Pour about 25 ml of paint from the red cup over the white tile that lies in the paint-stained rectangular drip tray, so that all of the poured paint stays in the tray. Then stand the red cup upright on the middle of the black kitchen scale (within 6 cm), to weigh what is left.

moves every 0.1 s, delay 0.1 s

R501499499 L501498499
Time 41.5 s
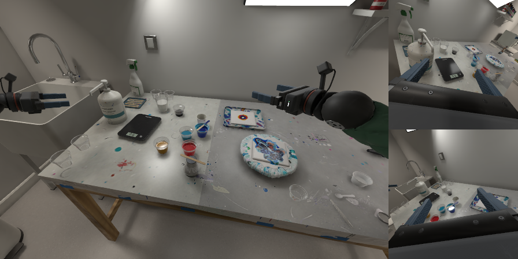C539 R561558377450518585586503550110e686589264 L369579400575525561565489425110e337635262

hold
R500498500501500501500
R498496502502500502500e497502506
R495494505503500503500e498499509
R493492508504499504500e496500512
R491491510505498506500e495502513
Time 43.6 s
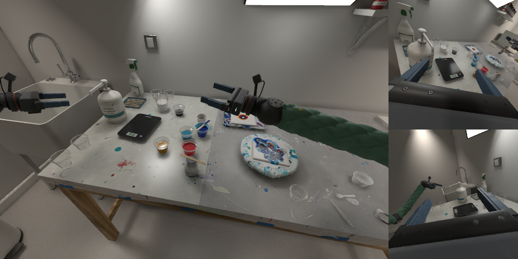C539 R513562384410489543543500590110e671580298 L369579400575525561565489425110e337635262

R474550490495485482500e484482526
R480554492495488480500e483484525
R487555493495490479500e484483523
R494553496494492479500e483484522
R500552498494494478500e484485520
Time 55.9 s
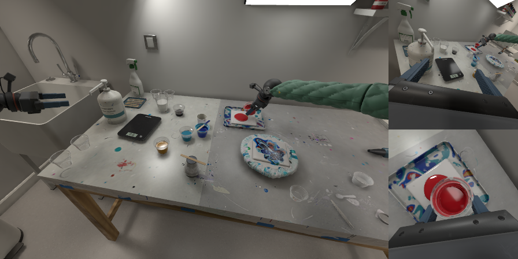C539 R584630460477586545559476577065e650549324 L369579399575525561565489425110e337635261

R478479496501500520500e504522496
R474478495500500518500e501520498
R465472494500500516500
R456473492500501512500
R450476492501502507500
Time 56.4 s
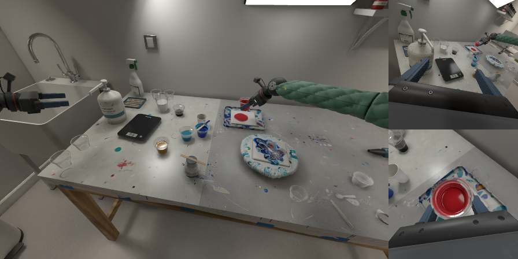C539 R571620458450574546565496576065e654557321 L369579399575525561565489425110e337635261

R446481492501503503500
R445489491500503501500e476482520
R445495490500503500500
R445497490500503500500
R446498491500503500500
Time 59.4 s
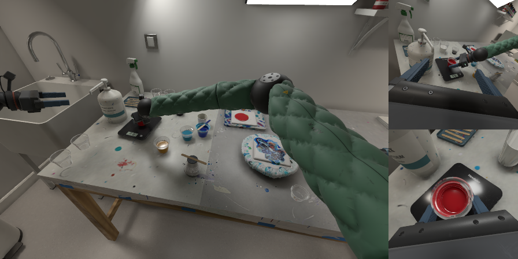C539 R425633436457571556580500560065e559551356 L370578399575525561565489425110e338634261

R500503498
hold
hold
hold
hold
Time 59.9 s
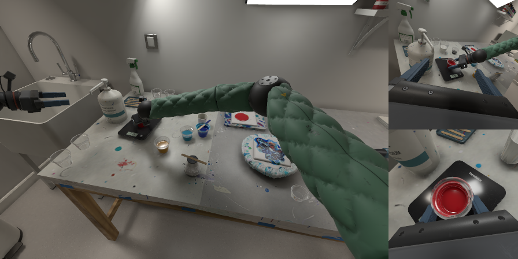C539 R425635436457571556580500560065e558553356 L370579399575525561565489425110e338634261

hold
hold
R502498498
hold
hold
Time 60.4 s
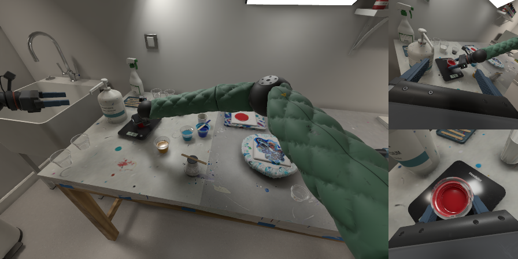C539 R425635436457571556580500560065e558553356 L370579399575525561565489425110e338634261

hold
R500499499501500500525
R501498499501500500536
R503494495
R507488490
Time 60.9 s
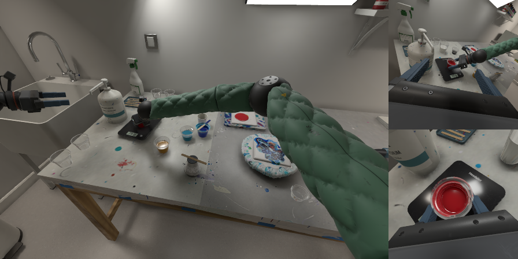C539 R425635436457570557580500560065e559553356 L370579399575525561565489425110e338634261

R513478483
R518469477e518481500
R520462473e523473498
R520458472e522471497
R518459475e520475496
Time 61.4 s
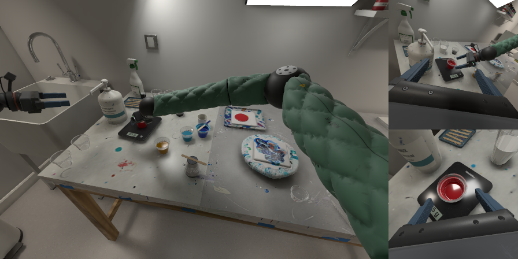C539 R432624427457570557580500560101e569544356 L370579399575525561565489425110e338635261

R515460478e515476496
R511472484499500500500e509484497
R508479490e504489498
R504490494
hold
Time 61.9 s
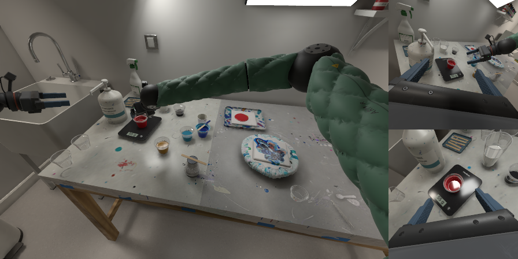C539 R438607418457570557580500560101e579532354 L370579399575525561565489425110e338635261

hold
R501499499
hold
hold
hold
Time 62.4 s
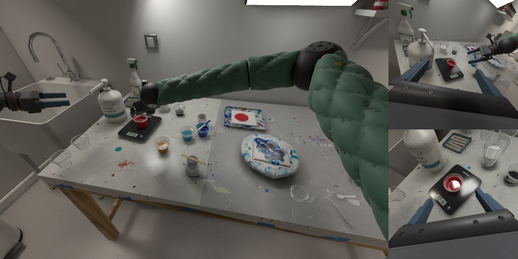C539 R439606417457570557580500560101e580531353 L370579399575525561565489425110e338635261

hold
hold
hold
hold
hold
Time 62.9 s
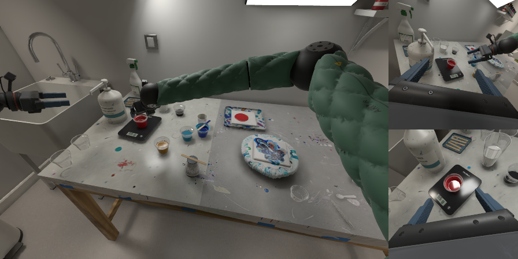C539 R439606417457570557580500560101e580531353 L370579399575525561565489425110e338635261

hold
hold
hold
hold
hold
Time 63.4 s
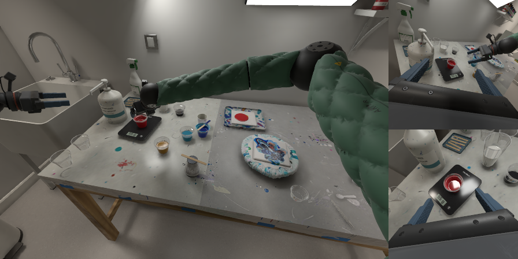C539 R439606417457570557580500560101e580531353 L370579399575525561565489425110e338635261

hold
hold
hold
hold
hold
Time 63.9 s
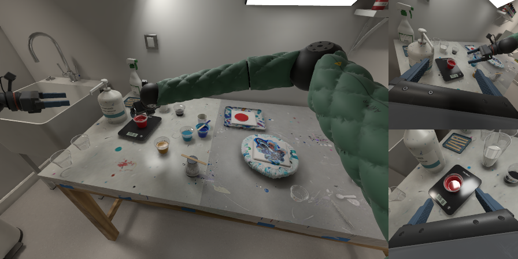C539 R439606417457570557580500560101e580531353 L370579399575525561565489425110e338635261

done
